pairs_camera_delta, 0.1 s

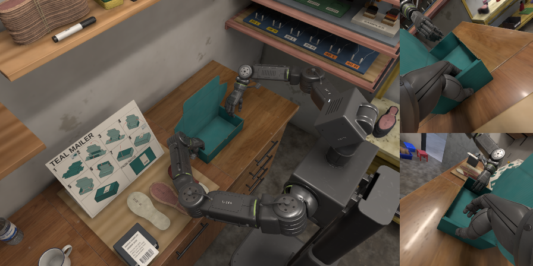R 178 -100 1433, 13 74 66, -70 54 -47, 37, tips 12 15 105, 18 65 105, 3 64 105, -10 61 102, -24 65 92. L -4 98 1367, 7 65 76, -68 59 -44, 4, tips 13 -31 104, 18 -48 105, 3 -48 104, -11 -48 102, -24 -47 92. Base. Camera 2082, 1 -61 -79

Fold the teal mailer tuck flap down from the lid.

R: position x=-2 y=-13 z=-19 rotation rx=-1.7 ry=+6.2 rz=+12.5 grip=+31 thumb thumb_x=+0 thumb_y=-18 thumb_z=+0 index index_x=-1 index_y=+18 index_z=+0 middle middle_x=+0 middle_y=+17 middle_z=+0 ring ring_x=+0 ring_y=+18 ring_z=+1 little little_x=+0 little_y=+16 little_z=-3 | L: position x=+0 y=+2 z=+3 rotation rx=-0.1 ry=-0.1 rz=-0.2 grip=-4 thumb thumb_x=+1 thumb_y=-19 thumb_z=-8 index index_x=-1 index_y=+10 index_z=-4 middle middle_x=+0 middle_y=+4 middle_z=-2 ring ring_x=+1 ring_y=+3 ring_z=-1 little little_x=+1 little_y=+2 little_z=-1 | base forward=+0 left=+0 turn_left=+0.0
